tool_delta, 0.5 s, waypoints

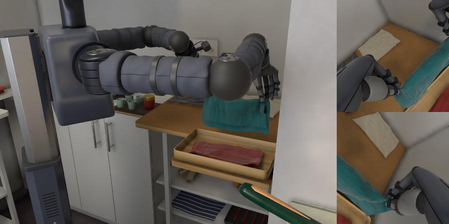R 310 370 1018, 19 98 -8, 41 0 91, 0, tips 16 39 126, 21 52 126, 4 51 125, -13 47 122, -27 49 109. L 142 370 1107, 14 98 -15, -73 0 -68, 0, tips 15 -41 126, 22 -52 126, 3 -51 127, -12 -47 122, -28 -49 109. Base. Camera 1421, -1 37 93, 100 3 0

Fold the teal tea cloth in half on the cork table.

R495473501501498502501t501519493i499489496m500497499r500501500l499501500 L515523503500503502500t502480493i497512495m501508496r500500500l500500500 B500500500
